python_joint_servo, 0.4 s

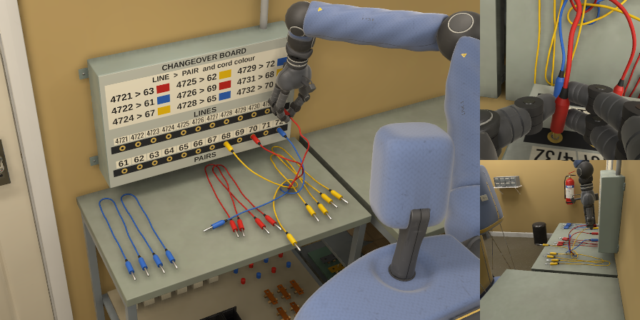R joints 124 33 -131 79 -69 26 39, 939 -359 212, 12 0 -99, -7 100 0, 5, tips 0 -14 176, 15 13 177, -15 15 178. Torso joints 597. Base. Camera -484 616 1312, 69 -40 -60, -48 -88 3
arm.servo_j([2.163, 0.577, -2.289, 1.373, -1.199, 0.462, 0.675])
arm.gripper.move(0.005)
arm.move_thumb(0.000, -0.014, 0.176)
arm.move_index(0.015, 0.013, 0.177)
arm.move_middle(-0.015, 0.015, 0.178)
torso.move(0.597)
base.move(0.000, 0.000, 0.000)

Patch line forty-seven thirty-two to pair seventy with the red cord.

arm.servo_j([2.158, 0.555, -2.306, 1.338, -1.188, 0.484, 0.664])
arm.gripper.move(0.000)
arm.move_thumb(0.000, 0.023, 0.152)
arm.move_index(0.015, -0.016, 0.163)
arm.move_middle(-0.015, -0.016, 0.162)
